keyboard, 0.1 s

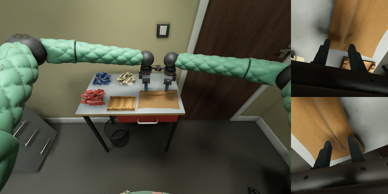R 145 550 608, 0 100 -1, 25 1 97, 36. L 3 544 613, 0 100 0, 0 0 -100, 40. Base. Head 0 46. Camera 1419, 0 73 69, 100 0 0

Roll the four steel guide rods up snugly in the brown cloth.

R> a3 s1 e4 L> a5 r1 z4
